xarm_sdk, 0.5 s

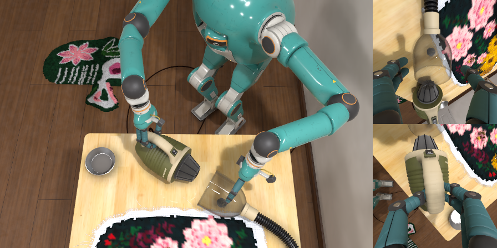R 608 173 179, 9 37 -92, 97 18 17, 16, tips 0 -17 144, 12 18 146, -12 16 146. L 521 475 161, 35 -1 -94, 91 23 34, 106, tips 0 62 145, 12 -61 146, -12 -62 146. Camera 878 610 1354, -30 -31 -90, -72 70 0
right.set_servo_cartesian([608.1, 173.0, 178.5, 169.8, -20.1, 104.0])
right.set_gripper_position(110)
right.move_thumb(0.0, -16.5, 144.0)
right.move_index(11.5, 17.8, 146.0)
right.move_middle(-11.5, 16.0, 145.6)
left.set_servo_cartesian([521.5, 475.4, 161.5, 160.3, 5.1, 102.4])
left.set_gripper_position(715)
left.move_thumb(0.0, 62.0, 145.4)
left.move_index(11.5, -60.8, 146.5)
left.move_middle(-11.5, -61.6, 146.4)

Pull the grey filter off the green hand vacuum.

right.set_servo_cartesian([607.4, 172.4, 181.6, 169.9, -20.1, 104.0])
right.set_gripper_position(11)
right.move_thumb(0.0, 6.5, 133.0)
right.move_index(11.5, -4.7, 136.6)
right.move_middle(-11.5, -2.4, 137.6)
left.set_servo_cartesian([529.4, 364.1, 168.8, 160.5, 5.3, 102.3])
left.set_gripper_position(718)
left.move_thumb(0.0, 62.1, 145.3)
left.move_index(11.5, -61.2, 146.4)
left.move_middle(-11.5, -62.0, 146.2)
